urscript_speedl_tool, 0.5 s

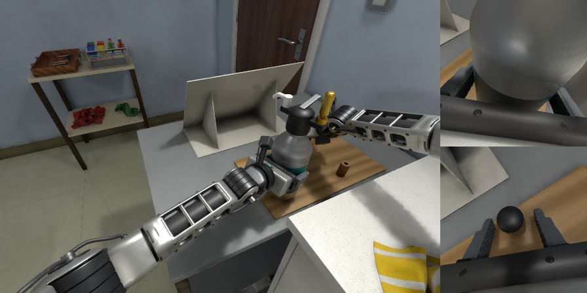R 312 453 600, -3 74 67, 100 0 5, 58. L 185 411 410, 70 34 63, 67 0 -74, 93. Base. Head -15 40. Camera 1309, 0 64 77, 100 0 0

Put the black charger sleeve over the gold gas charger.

speedl(in_tool([0.000, 0.000, 0.000, 0.00, 0.00, 0.00]), a=5) # right
rq_move(254) # right
speedl(in_tool([0.000, 0.000, 0.000, 0.00, 0.00, 0.00]), a=5) # left
rq_move(62) # left
set_base([0.000, 0.000, 0.000])
set_head([0.00, 0.00])
